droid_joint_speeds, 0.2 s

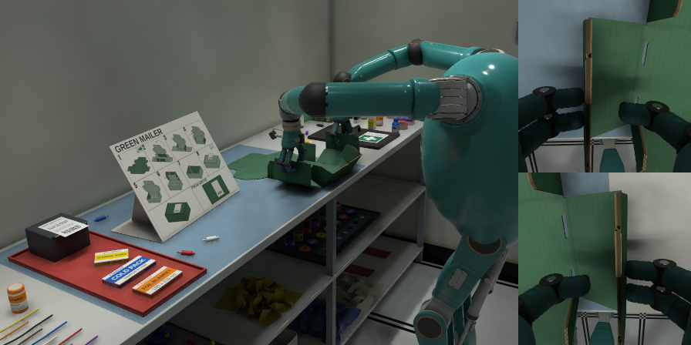R joints 94 51 -91 85 -81 69 -39, 526 -155 70, 1 8 -100, 0 -100 -8, 28, tips 0 -21 126, 12 24 129, -12 24 129. L joints 90 54 -85 85 -84 73 -40, 524 177 71, 1 -8 -100, 1 -100 8, 28, tips 0 21 127, 12 -24 129, -12 -24 129. Torso joints 478. Base. Camera -391 1674 709, 54 -77 -34, -82 -56 -4

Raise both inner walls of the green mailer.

[0.10, -0.17, 0.17, -0.02, 0.12, 0.01, 0.15, 0.90, 0.000, 0.011, -0.004, 0.000, -0.009, -0.006, 0.000, -0.008, -0.006, 0.08, -0.16, 0.17, -0.04, 0.17, 0.01, 0.12, 0.90, 0.000, -0.010, -0.005, 0.000, 0.010, -0.005, 0.000, 0.010, -0.004, 0.000, 0.000, 0.000, 0.00]
